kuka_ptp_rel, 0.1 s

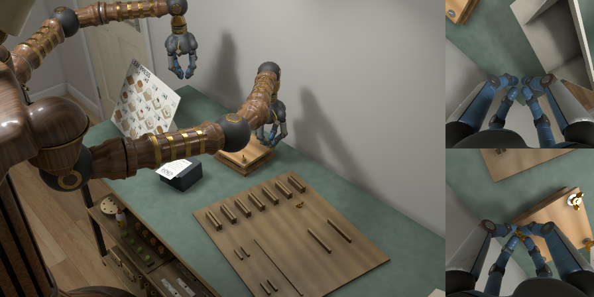R joints 18 81 -88 55 81 -86 -68, 876 -129 86, 0 0 -100, -26 97 0, 29, tips 0 -24 179, 18 0 176, 0 25 179, -17 0 176. L joints 41 95 -89 78 94 -92 42, 804 284 238, 0 0 -100, -100 -8 0, 16, tips 0 18 179, 18 0 179, 0 -18 178, -18 0 179. Torso joints 292. Base. Camera -195 -1207 1193, 49 63 -60, 76 -65 -5

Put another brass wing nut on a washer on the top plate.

R: PTP_REL {A1 -0.07, A2 -0.10, A3 -0.01, A4 -0.13, A5 -0.07, A6 0.09, A7 -0.05}
R: GRIP(14.9)
R: SET_middle({middle_x 0.0, middle_y 0.9, middle_z 0.7})
L: GRIP(16.4)
